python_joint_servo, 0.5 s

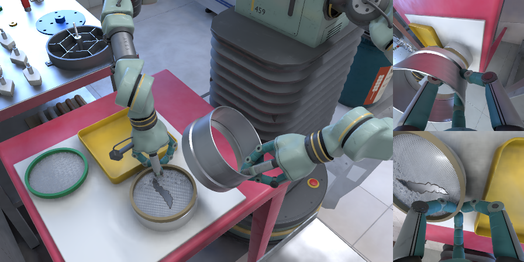R joints 91 7 -109 72 -99 78 -19, 545 30 751, -5 15 -99, -53 -84 -11, 10, tips 0 -13 132, 10 7 133, -12 7 133. L joints 32 68 -31 123 -110 65 135, 463 234 852, 41 -63 -66, -19 65 -74, 0, tips 0 10 144, 5 -2 145, -4 -1 145. Torso joints 246. Base. Camera 861 498 1457, -48 -50 -72, -72 69 0
right.servo_j([1.583, 0.124, -1.896, 1.252, -1.720, 1.357, -0.327])
right.gripper.move(0.010)
right.move_thumb(0.000, -0.013, 0.132)
right.move_index(0.010, 0.007, 0.133)
right.move_middle(-0.012, 0.007, 0.133)
left.servo_j([0.560, 1.179, -0.539, 2.155, -1.921, 1.128, 2.365])
left.gripper.move(0.000)
left.move_thumb(0.000, 0.010, 0.144)
left.move_index(0.005, -0.002, 0.145)
left.move_middle(-0.004, -0.001, 0.145)
torso.move(0.246)
base.move(0.000, 0.000, 0.000)

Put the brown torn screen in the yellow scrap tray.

right.servo_j([1.581, 0.124, -1.897, 1.252, -1.720, 1.356, -0.327])
right.gripper.move(0.000)
right.move_thumb(0.000, -0.004, 0.126)
right.move_index(-0.002, -0.001, 0.122)
right.move_middle(0.000, -0.001, 0.124)
left.servo_j([0.557, 1.179, -0.536, 2.154, -1.917, 1.125, 2.364])
left.gripper.move(0.046)
left.move_thumb(0.000, -0.019, 0.123)
left.move_index(-0.032, 0.019, 0.104)
left.move_middle(0.033, 0.019, 0.104)
